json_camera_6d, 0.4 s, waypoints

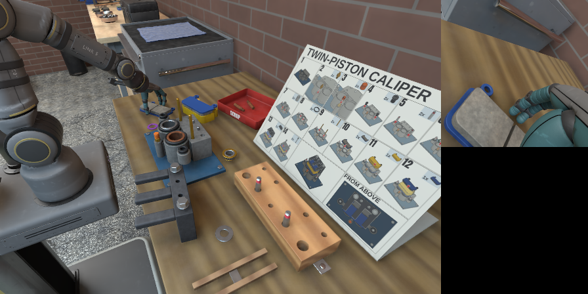R -242 -148 914, 3 78 62, 52 -54 66, 65, tips 13 -1 105, 20 77 106, 5 77 106. Base. Camera 457, -3 -79 -62
{"arm": {"position": [-0.242, -0.148, 0.914], "rotation": [-0.853, -0.303, 0.424, 0.521, -0.545, 0.657], "gripper": 0.065, "thumb": [0.013, -0.001, 0.105], "index": [0.020, 0.077, 0.106], "middle": [0.005, 0.077, 0.106]}, "base": [0.000, 0.000, 0.000]}

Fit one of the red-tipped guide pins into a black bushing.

{"arm": {"position": [-0.243, -0.198, 0.874], "rotation": [-0.853, -0.303, 0.424, 0.521, -0.545, 0.657], "gripper": 0.066, "thumb": [0.013, 0.000, 0.104], "index": [0.020, 0.078, 0.106], "middle": [0.005, 0.078, 0.106]}, "base": [0.000, 0.000, 0.000]}
